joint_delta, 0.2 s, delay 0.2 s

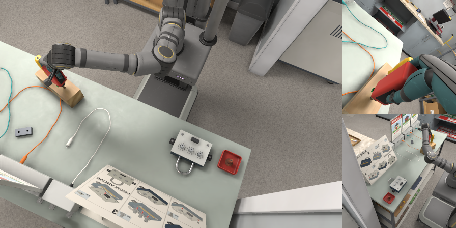R joints -20 77 -105 77 55 79 44, 477 -291 184, 4 -3 -100, -25 -97 2, 36, tips 7 16 107, 18 64 107, 3 65 108. Torso joints 528. Base. Camera 779 216 990, -39 -7 -92, -39 92 9

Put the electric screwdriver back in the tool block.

R498502502504500497500478t504506497i500499499m500501498 B500500500
